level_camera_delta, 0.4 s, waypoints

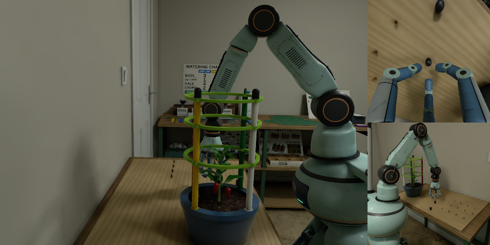R 112 416 1149, 0 100 0, 3 0 -100, 34, tips 0 -25 146, 21 12 146, -22 12 146. Base. Camera 1257, 0 19 98, 100 -2 0

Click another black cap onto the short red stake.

R501527501500500501500t500499500i500500500m500500500 B500500500
